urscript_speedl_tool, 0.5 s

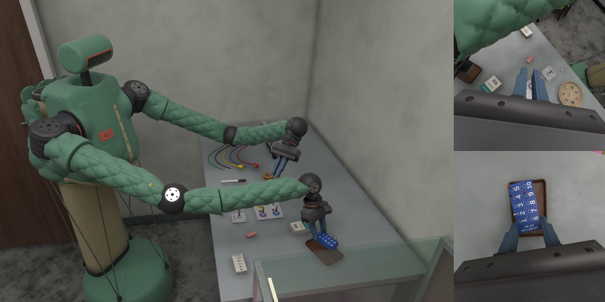R 334 919 911, 22 93 -28, -80 0 -60, 40. L 180 744 1077, -45 71 -55, -78 0 63, 10. Camera 988, -1 51 86, 100 3 0

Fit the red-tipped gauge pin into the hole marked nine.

speedl(in_tool([-0.009, -0.003, 0.024, -0.02, -0.01, 0.02]), a=5) # right
rq_move(186) # right
speedl(in_tool([-0.001, 0.000, 0.000, 0.00, 0.00, 0.00]), a=5) # left
rq_move(231) # left
